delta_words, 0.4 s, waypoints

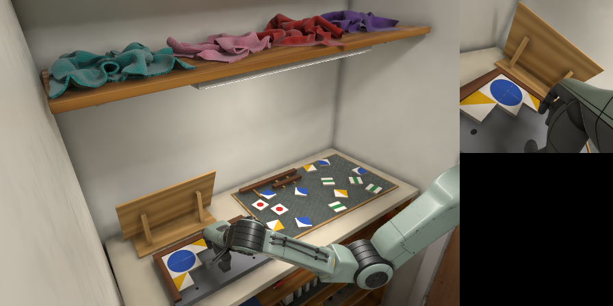R -88 709 640, -10 98 14, -48 -18 86, 34, tips 20 20 134, 21 93 135, 8 52 89, -14 48 80. Camera 769, -3 48 88, 100 6 0

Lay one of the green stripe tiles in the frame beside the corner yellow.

R right 130 up 1 away 74 tipnear 3 cw 3 tipright 2t500500500i500500500m500500500r500500499
